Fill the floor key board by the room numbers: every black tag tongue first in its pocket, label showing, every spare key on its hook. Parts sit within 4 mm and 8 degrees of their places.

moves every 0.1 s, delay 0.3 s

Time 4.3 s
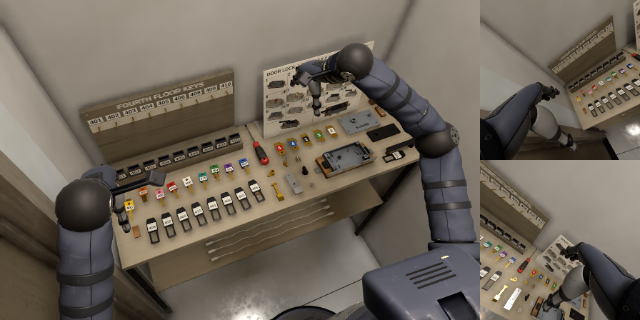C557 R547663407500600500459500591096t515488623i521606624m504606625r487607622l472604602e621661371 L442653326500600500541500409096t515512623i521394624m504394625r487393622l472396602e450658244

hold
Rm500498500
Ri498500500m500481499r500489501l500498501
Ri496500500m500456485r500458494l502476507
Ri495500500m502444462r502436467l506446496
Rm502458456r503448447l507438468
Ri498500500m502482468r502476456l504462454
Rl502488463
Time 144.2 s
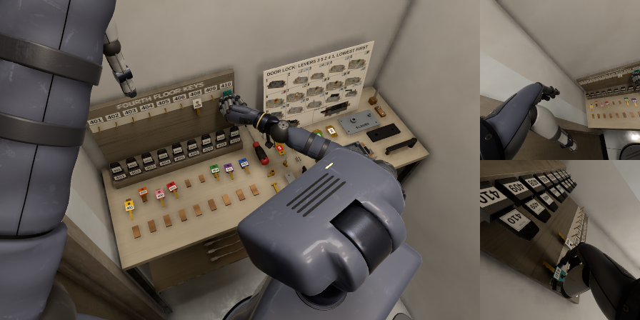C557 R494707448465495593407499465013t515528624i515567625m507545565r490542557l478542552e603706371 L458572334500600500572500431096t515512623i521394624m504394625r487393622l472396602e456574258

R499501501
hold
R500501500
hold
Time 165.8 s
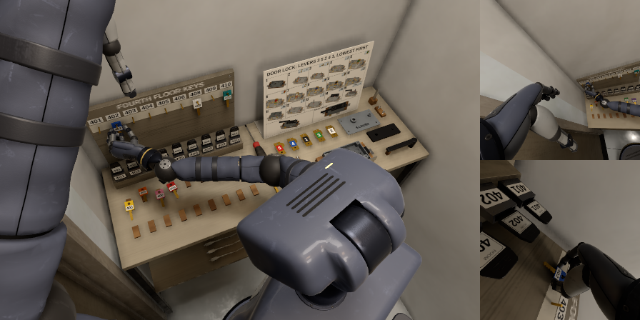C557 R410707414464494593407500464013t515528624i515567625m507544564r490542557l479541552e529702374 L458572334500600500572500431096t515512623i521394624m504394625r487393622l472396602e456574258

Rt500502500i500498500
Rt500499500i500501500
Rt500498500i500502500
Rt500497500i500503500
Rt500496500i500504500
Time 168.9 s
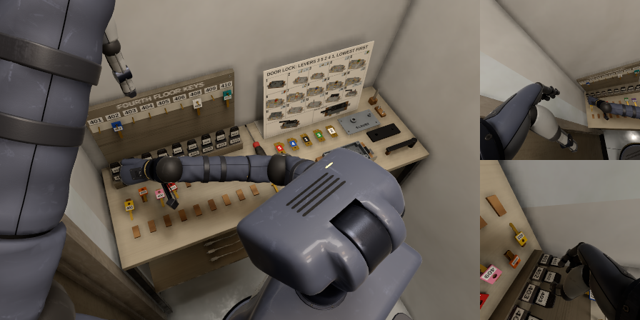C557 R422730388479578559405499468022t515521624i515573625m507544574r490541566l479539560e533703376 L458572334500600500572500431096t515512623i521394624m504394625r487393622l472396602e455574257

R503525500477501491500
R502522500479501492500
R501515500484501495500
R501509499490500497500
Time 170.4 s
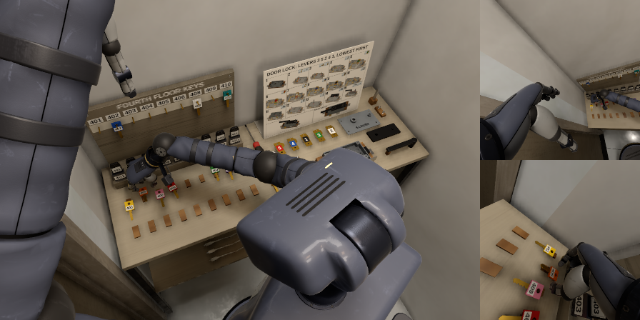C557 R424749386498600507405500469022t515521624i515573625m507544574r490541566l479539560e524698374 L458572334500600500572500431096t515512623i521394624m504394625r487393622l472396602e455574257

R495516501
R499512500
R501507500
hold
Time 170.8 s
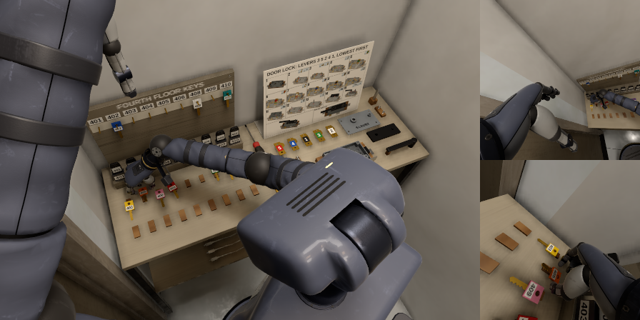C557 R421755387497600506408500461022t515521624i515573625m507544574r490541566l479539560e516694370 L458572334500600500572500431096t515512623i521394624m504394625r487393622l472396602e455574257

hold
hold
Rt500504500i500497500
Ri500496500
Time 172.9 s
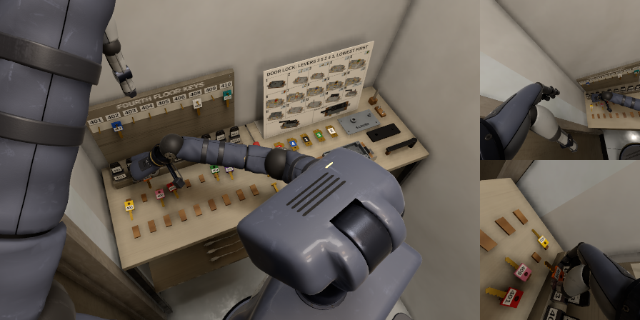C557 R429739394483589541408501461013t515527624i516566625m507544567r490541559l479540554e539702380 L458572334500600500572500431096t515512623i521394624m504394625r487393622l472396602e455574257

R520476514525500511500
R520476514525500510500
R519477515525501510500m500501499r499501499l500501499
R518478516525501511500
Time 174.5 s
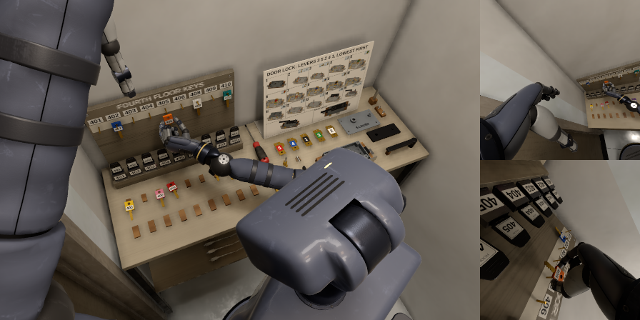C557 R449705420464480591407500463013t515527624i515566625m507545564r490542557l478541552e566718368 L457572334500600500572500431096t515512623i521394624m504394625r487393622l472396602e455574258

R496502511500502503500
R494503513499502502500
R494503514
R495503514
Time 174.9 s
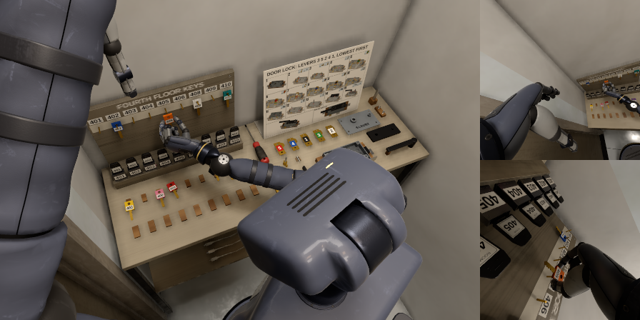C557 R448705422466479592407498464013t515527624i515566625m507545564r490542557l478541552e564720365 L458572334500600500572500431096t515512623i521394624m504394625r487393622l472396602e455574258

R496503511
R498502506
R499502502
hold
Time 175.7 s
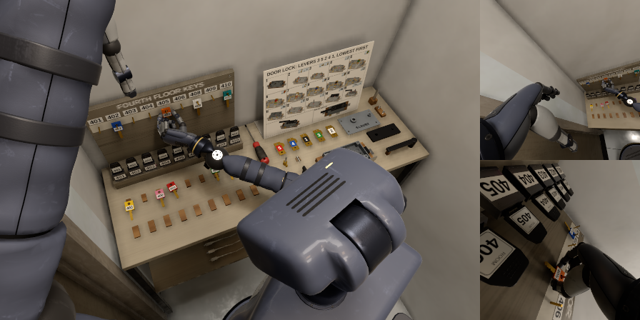C557 R446707429467480592406497466013t514527624i515566625m507545564r490542557l478541552e559720364 L458572334500600500572500431096t515512623i521394624m504394625r487393622l472396602e455574258

R500498498t502507499i500494499
hold
R500500501
hold
R500501501
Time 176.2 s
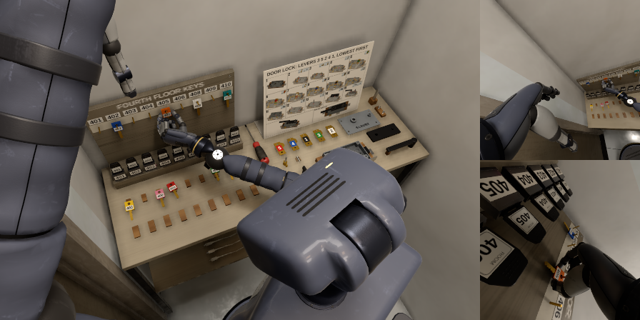C557 R446707428466480592406497465013t515528624i515567625m507545564r490542557l478541552e559720365 L458572334500600500572500431096t515512623i521394624m504394625r487393622l472396602e455574257

hold
hold
hold
R501499499501500498500e502500500
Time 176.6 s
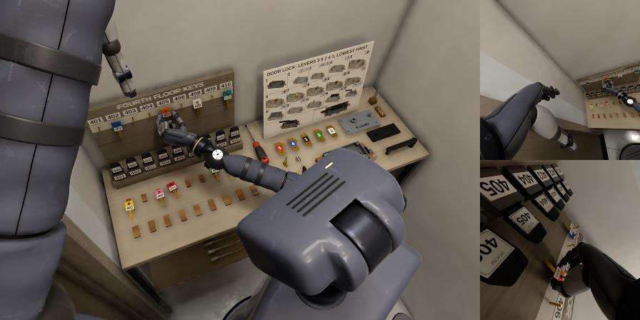C557 R446707429466480592406497465013t516528624i515567625m507545564r490542557l478541552e559720364 L458572334500600500572500431096t515512623i521394624m504394625r487393622l472396602e455574257

R502498498502501496500e503499502
R501499499502501496500e502499502
hold
R499500501t499506498i501492498
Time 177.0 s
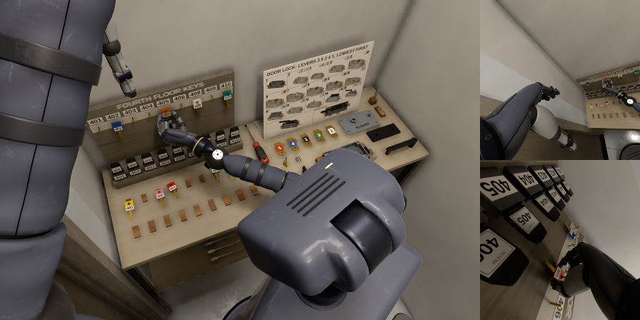C557 R446707428466479592406499465013t516528624i515567625m507545564r490542557l478541552e560720364 L458572334500600500572500431096t515512623i521394624m504394625r487393622l472396602e455574257

R499501501
R500501500
hold
hold
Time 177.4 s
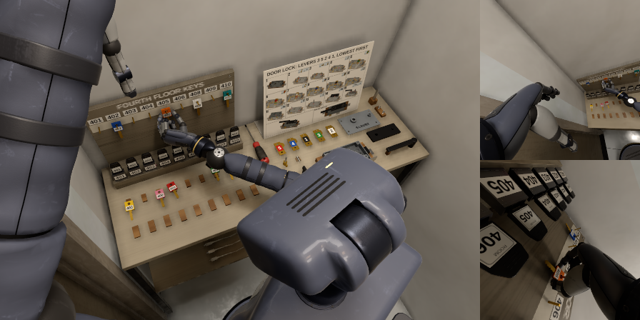C557 R446707429466479592406502466013t515528624i515567625m507545564r490542557l478541552e559720364 L458572334500600500572500431096t515512623i521394624m504394625r487393622l472396602e455574257

hold
R501499499500499500500
R501498499500498500500
hold
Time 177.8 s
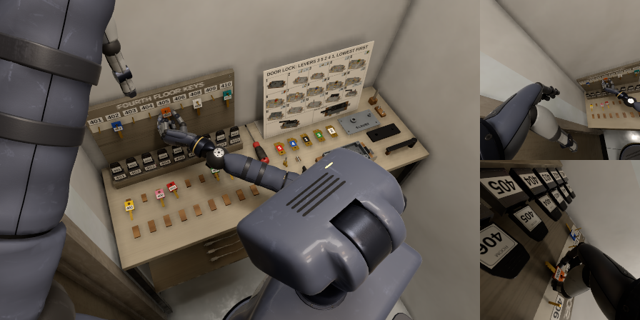C557 R446707429466479592406502466013t514527624i515566625m507545564r490542557l478541552e559720364 L458572334500600500572500431096t515512623i521394624m504394625r487393622l472396602e455574257

R500500501
R499501501
R499502501
hold
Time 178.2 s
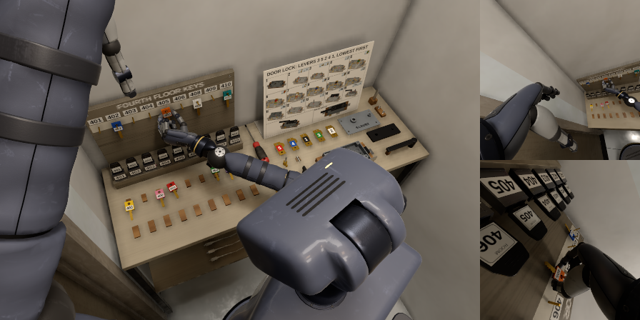C557 R446707428464479591407502464013t514527624i515566625m507545564r490542557l478541552e560720365 L458572334500600500572500431096t515512623i521394624m504394625r487393622l472396602e455574257

hold
hold
R500498498499500504500t502507499i501494499
R500498497497500506500
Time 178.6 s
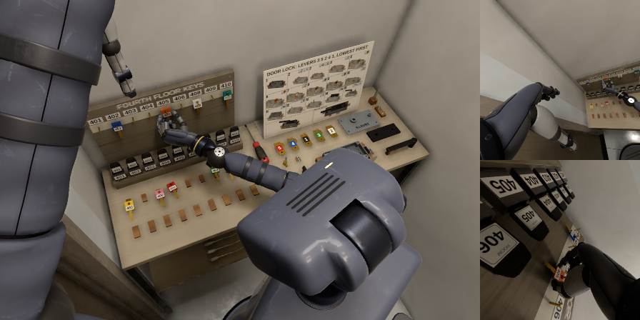C557 R446707429464479591407502464013t514527624i515566625m507545564r490542557l478541552e560720364 L458572334500600500572500431096t515512623i521394624m504394625r487393622l472396602e455574257

R500500499
R500500501500501501500e497501497
R500501501e499499502
R500502501e501499503
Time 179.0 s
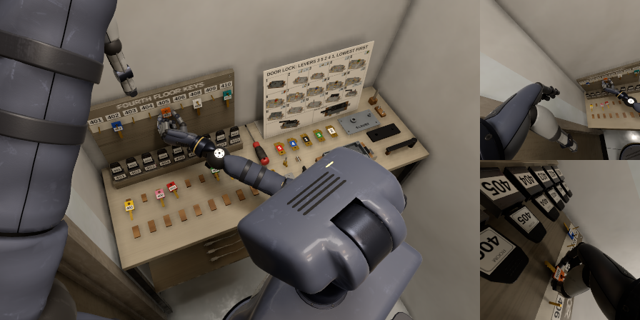C557 R446707428465480592407496464013t515528624i515567626m507545564r490542557l478541552e556723357 L458572334500600500572500431096t515512623i521394624m504394625r487393622l472396602e455574258

hold
hold
hold
R501499499501500498500e503499503
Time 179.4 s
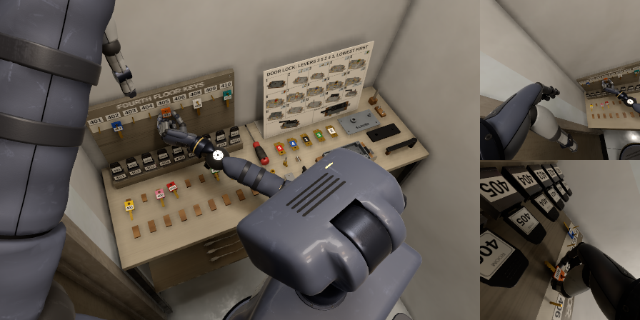C557 R446707429466479592407496465013t514528624i515567626m507545564r490542557l478541552e556723358 L458572334500600500572500431096t515512623i521394624m504394625r487393622l472396602e455574258

R502498499501499496500e506498505
R501499500
R500500501
R499501500
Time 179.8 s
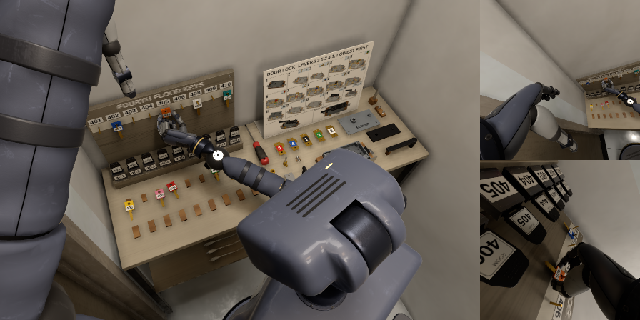C557 R446707428466479592407498465013t515528624i515567626m507545564r490542557l478541552e557722359 L458572334500600500572500431096t515512623i521394624m504394625r487393622l472396602e455574257

R499501500
hold
hold
hold
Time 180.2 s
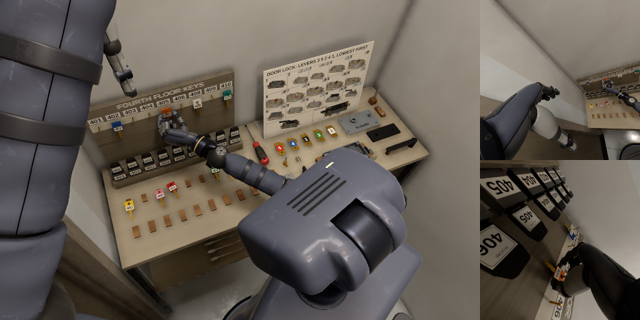C557 R446707428465479591407500464013t515528624i515567626m507545564r490542557l478541552e557723358 L458572334500600500572500431096t515512623i521394624m504394625r487393622l472396602e455574257

R500501500t500503499i501496499
Rt501500500i500499500
Rt500498500i500502500
Rt501497500i500503500
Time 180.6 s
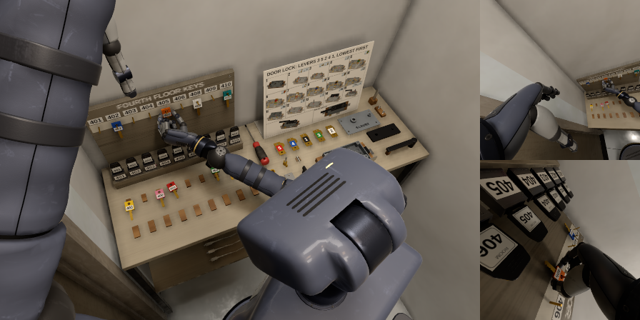C557 R446707429465479591407500464013t515528624i515567626m507545564r490542557l478541552e557723358 L458572334500600500572500431096t515512623i521394624m504394625r487393622l472396602e455574257

Rt500496500i500504500
Rt500495500i500505500m500499503r500500502l500500502
Rm500499505l501498503
Ri500502500m499500506r500498506l501497503
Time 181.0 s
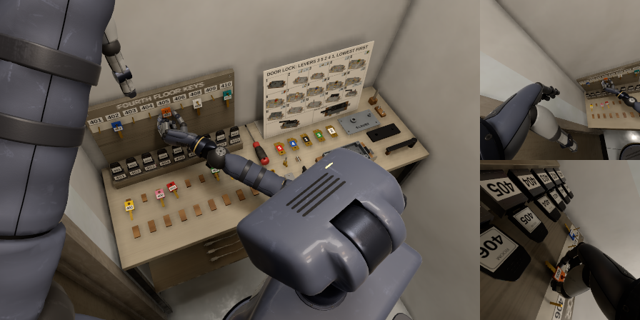C557 R446708429465480591407500464017t515525624i515569626m507545564r490542557l478541552e556723358 L458572334500600500572500431096t515512623i521394624m504394625r487393622l472396602e455574257

Rm499500506l501498503
Rm500500505r500500504l500499503
Rr500500502
Rm500500502r500500502l500500502
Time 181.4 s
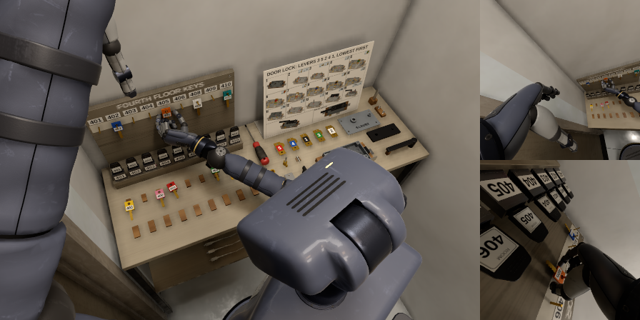C557 R446708429465480591407500464023t515521624i515573626m506544569r490541561l479539555e556723358 L458572334500600500572500431096t515512623i521394624m504394625r487393622l472396602e455574257

Rr500500502
Rr500500502l501500501
Rl500501501
R500500499i500499500
R501499498
R501499498
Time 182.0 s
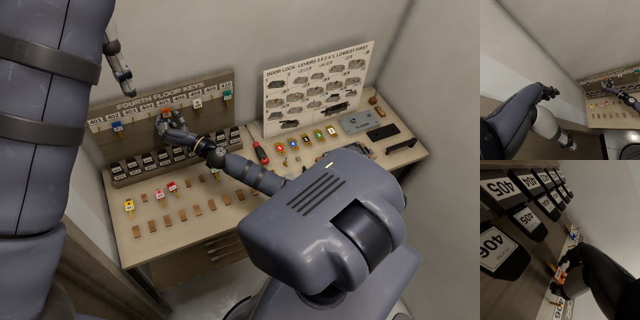C557 R446707429465479591407500464023t515521624i515574626m506544574r490541566l479539559e556723358 L458572334500600500572500431096t515512623i521394624m504394625r487393622l472396602e455574257

R500499500
R499499501
R499499501500499500500
hold
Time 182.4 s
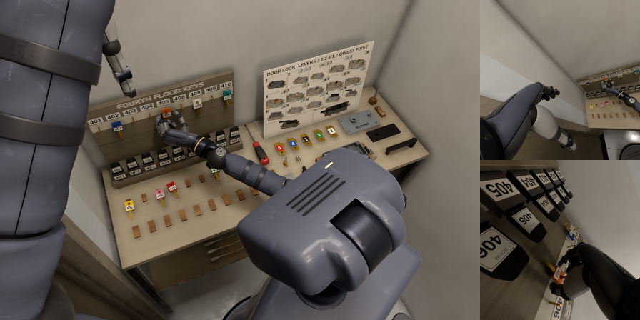C557 R446707428465480591407500464022t515521624i515573626m506544574r490541566l478539559e557723358 L458572334500600500572500431096t515512623i521394624m504394625r487393622l472396602e455574257

hold
hold
Rt500505500i500494500
hold
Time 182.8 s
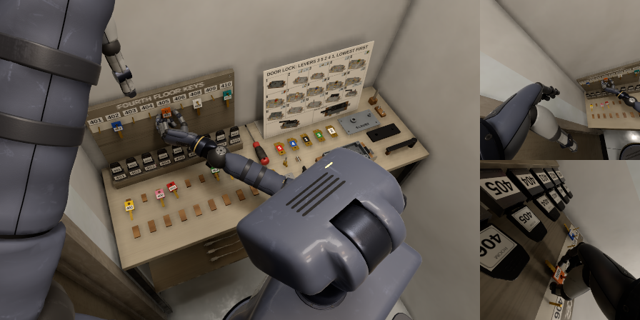C557 R446707428464480591407500463022t515521624i515573626m506544574r490541566l478539559e557722359 L458572334500600500572500431096t515512623i521394624m504394625r487393622l472396602e455574257

Rt500505500i500494500
Rt500504500i500493500
Rt500504500i500493500
Rt500501500i500497499
Rt501506499i501494498m500500499r500500498l501500499
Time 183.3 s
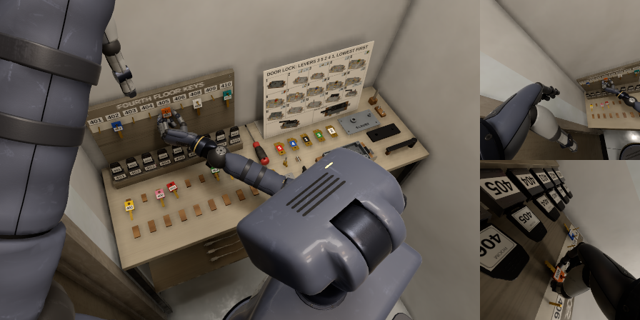C557 R446707428464480591407500463014t515526624i515567626m506544574r490541566l478539559e557722359 L458572334500600500572500431096t515512623i521394624m504394625r487393622l472396602e455574257

Rt501508498i501493498m500500497r500500497l501500497
Rt501510498i501492498
Rm500500497r500500497
Rm500500497r500500497l500500498
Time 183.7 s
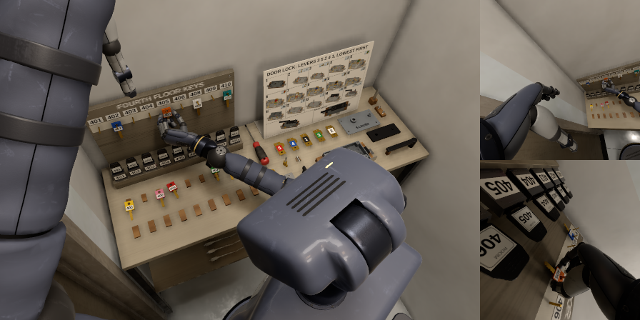C557 R446707428464480591407500463013t515526625i515565626m506544573r490541565l479539558e557722359 L458572334500600500572500431096t515512623i521394624m504394625r487393622l472396602e455574257

Rt500508498i501491498m500500497l500501498
Rm500500497r500500497l501501498
R500499499m500500497l501501498
R500499498
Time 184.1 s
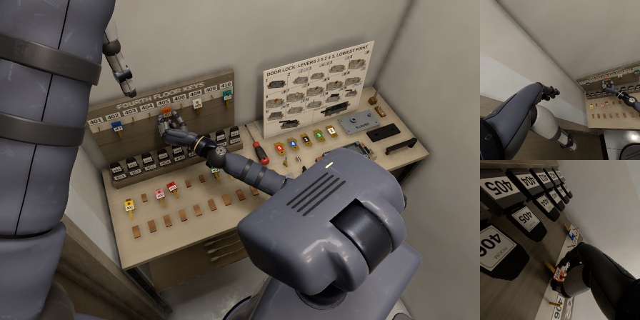C557 R446707428464480591407500463013t515527625i515565626m506544569r490540561l479540555e557722359 L458572334500600500572500431096t515512623i521394624m504394625r487393622l472396602e455574257

R499499499i501492498m500500497r500501498l500501498
R499500501
hold
R499501501
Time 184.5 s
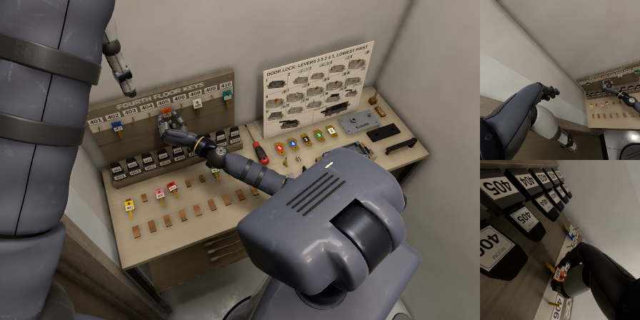C557 R446707428464480591407500463013t515526624i515565626m506544566r490541559l479541553e557722359 L458572334500600500572500431096t515512623i521394624m504394625r487393622l472396602e455574257

hold
R500501500
R501501500500501500500
hold
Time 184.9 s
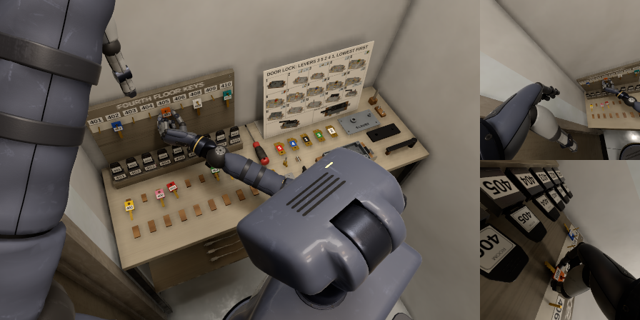C557 R445707428464480591407499463013t515526624i515565626m507544564r490541558l479541552e556722358 L458572334500600500572500431096t515512623i521394624m504394625r487393622l472396602e455574257

hold
Rt501506499i501494499r500501499
Rt500502500i500498500r500501500
Rt500499500i500501500r500499500
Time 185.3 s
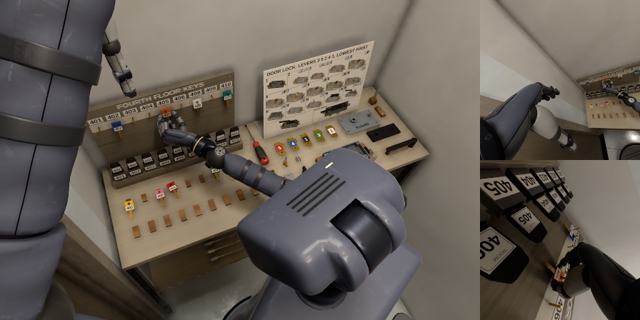C557 R445707428465479591407500464013t514526624i515565626m507544564r490541558l479541552e556723358 L458572334500600500572500431096t515512623i521394624m504394625r487393622l472396602e455574257

Rt500498500i500502500r500499500
Rt500497500i500503500
Rt500496500i500504500
Rt501495500i500506500m500499504r500500502l500500502
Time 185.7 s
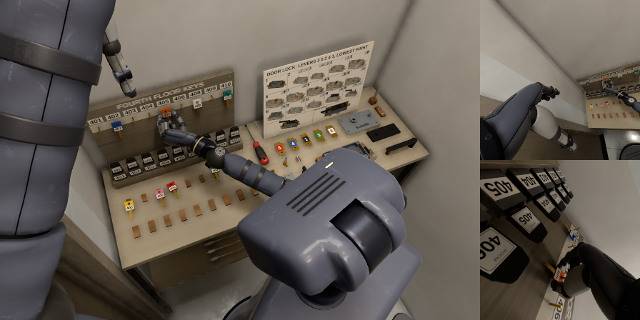C557 R446707428465480591407500464016t514525625i515567626m507544564r490541558l479541552e556723358 L458572334500600500572500431096t515512623i521394624m504394625r487393622l472396602e455574257

Rt501497500i500505499m500500504r500501504l500499503
Rt501499500i500503499m500500506r500499506
Rm500500506l501497504
Rm500500505r500499504l500498503
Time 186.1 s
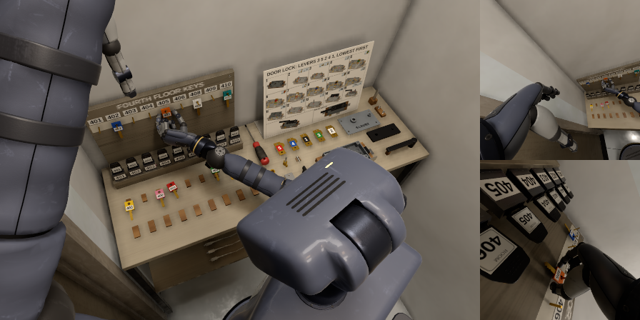C557 R446707429465480591407500464023t514520625i515572626m506543567r490541560l479541554e556723358 L458572334500600500572500431096t515512623i521394624m504394625r487393622l472396602e455574257

Rm500500503l500499503
hold
Rm500500501r500500501l500500502
hold
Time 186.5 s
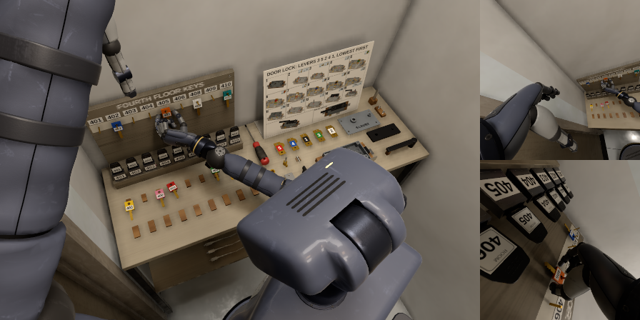C557 R445707428465480591407500464023t515520625i515574625m507543573r490540565l479539558e556723358 L458572334500600500572500431096t515512623i521394624m504394625r487393622l472396602e455574257

R501499498i500499500
R504499490
R507499479499500499500
R506500468493500498500
R502504460486500495500
R497510455480501493500
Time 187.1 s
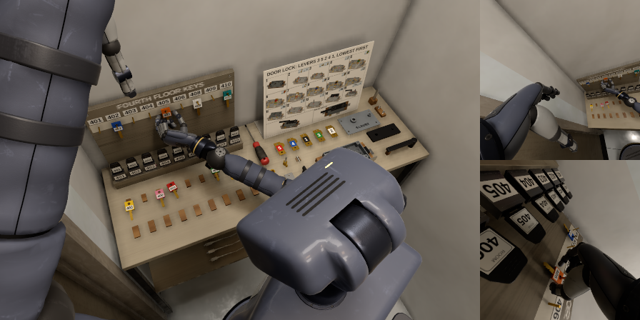C557 R446707426465480591407499464023t515520625i515573625m507543574r490540566l478539559e560722359 L458572334500600500572500431096t515512623i521394624m504394625r487393622l472396602e455574257

R493515454477501491500
R487518458476501490500
R482519464475500490500
R478522470475501491500
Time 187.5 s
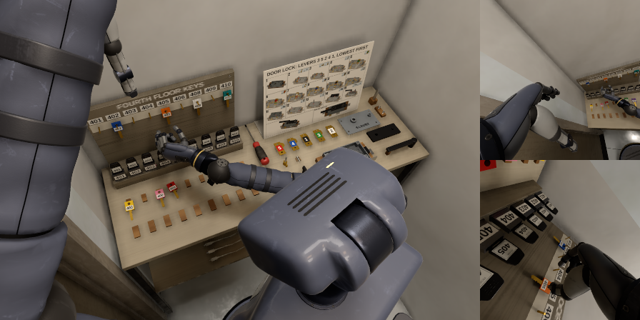C557 R447711408465503594406498465023t515520625i515573625m507543574r490540566l478539559e564718367 L458572334500600500572500431096t515512623i521394624m504394625r487393622l472396602e455574257

R476524475475501491500
R475525478475501491500
R475525478475501491500
R474526478475501491500
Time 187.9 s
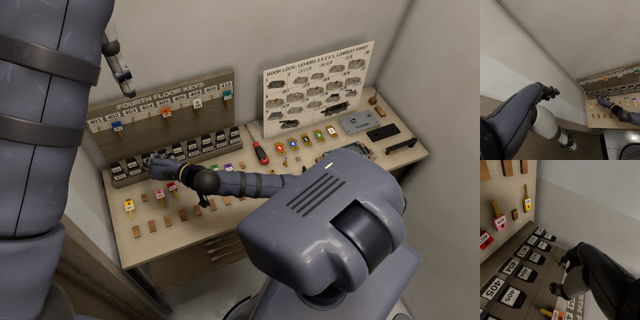C557 R438721393469541586406499467023t515520625i515573625m507543574r490540566l478539559e551718366 L458572334500600500572500431096t515512623i521394624m504394625r487393622l472396602e455574257

R474526478475500491500
R475526479475500491500
R475525480475501492500
R478523482478501493500
